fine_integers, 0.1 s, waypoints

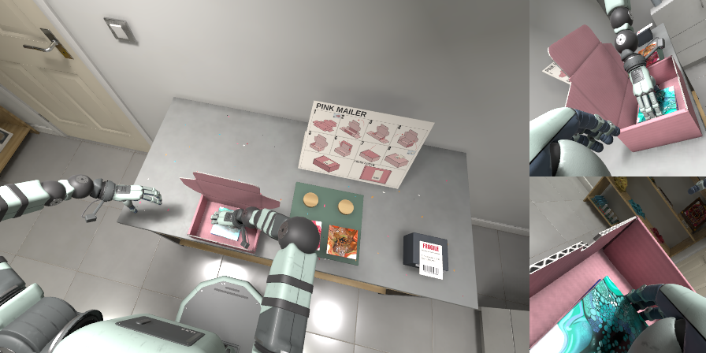R 432 21 816, -1 4 -100, 1 100 4, 81, tips 14 -21 98, 18 97 100, 4 96 101, -11 95 99. L 403 277 966, -12 -28 -95, -52 84 -18, 78, tips 12 6 105, 17 -84 105, 4 -85 106, -11 -85 102. Base. Camera 253 -172 1819, 38 9 -92, 24 -97 0
43196,2093,81559,-113,-31316,-614,8060,1355,-2112,9792,1753,9709,9950,386,9624,10130,-1055,9543,9882,40274,27705,96587,7688,-28212,3594,7792,1240,572,10463,1737,-8447,10537,375,-8513,10562,-1068,-8527,10191,0,0,0

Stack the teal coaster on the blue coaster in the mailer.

43244,1898,81759,-253,-31358,-637,8054,1184,-1578,9918,1743,8537,10357,350,9206,10284,-1047,9089,10027,40249,27617,96564,7648,-28185,3520,7801,1261,543,10505,1741,-8431,10541,382,-8528,10520,-1061,-8503,10164,6,-25,-2
